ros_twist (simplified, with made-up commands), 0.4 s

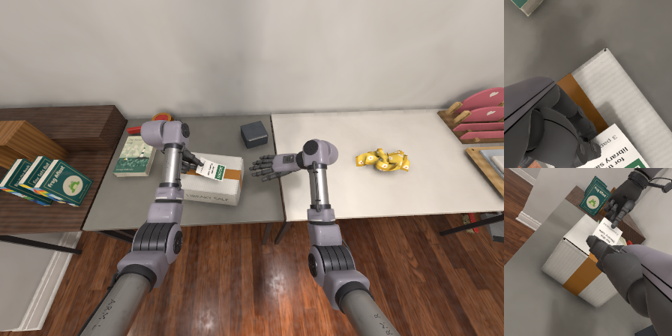R 593 -96 144, 2 17 -99, 13 98 17, 28, tips 55 104 74, 30 141 100, 5 154 102, -20 145 98, -44 122 85. L 644 215 169, -4 -74 -67, -12 -67 74, 0, tips 15 -40 125, 21 -52 126, 5 -52 125, -12 -41 59, -28 -39 53. Base. Head 0 58. Camera 229 0 807, 53 0 -85, 0 -100 0

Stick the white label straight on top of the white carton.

right_twist: {linear: {x: 0.000, y: 0.000, z: 0.000}, angular: {x: 0.00, y: 0.00, z: 0.00}}
right_gripper: {position: 0.028}
right_thumb: {thumb_x: 0.000, thumb_y: 0.000, thumb_z: 0.000}
right_index: {index_x: 0.000, index_y: 0.000, index_z: 0.000}
right_middle: {middle_x: 0.000, middle_y: 0.000, middle_z: 0.000}
right_ring: {ring_x: 0.000, ring_y: 0.000, ring_z: 0.000}
right_little: {little_x: 0.000, little_y: 0.000, little_z: 0.000}
left_twist: {linear: {x: 0.003, y: 0.015, z: -0.045}, angular: {x: 0.42, y: -0.05, z: -0.01}}
left_gripper: {position: 0.000}
left_thumb: {thumb_x: 0.000, thumb_y: 0.000, thumb_z: 0.000}
left_index: {index_x: 0.000, index_y: 0.000, index_z: 0.000}
left_middle: {middle_x: 0.000, middle_y: 0.000, middle_z: 0.000}
left_ring: {ring_x: 0.000, ring_y: 0.000, ring_z: 0.000}
left_little: {little_x: 0.000, little_y: 0.000, little_z: 0.000}
cmd_vel: {linear: {x: 0.000, y: 0.000}, angular: {z: 0.000}}
head: {pan: 0.00, tilt: 0.00}
